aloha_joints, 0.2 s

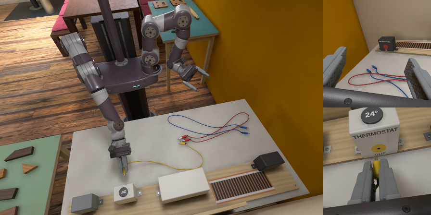R joints -20 17 86 35 65 -18 129, 607 -62 102, 77 -2 -63, -2 -100 1, 13. L joints 79 7 56 133 -48 -97 144, 278 433 260, 85 52 -7, 45 -80 -41, 94. Torso joints 722. Base. Camera 878 106 897, -60 9 -79, 21 98 -5
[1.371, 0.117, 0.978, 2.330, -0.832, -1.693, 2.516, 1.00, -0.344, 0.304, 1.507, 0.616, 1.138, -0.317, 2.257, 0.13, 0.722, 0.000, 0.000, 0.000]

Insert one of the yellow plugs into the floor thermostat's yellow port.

[1.373, 0.120, 0.976, 2.326, -0.835, -1.690, 2.518, 1.00, -0.347, 0.306, 1.502, 0.619, 1.142, -0.320, 2.253, 0.00, 0.722, 0.000, -0.012, 0.000]
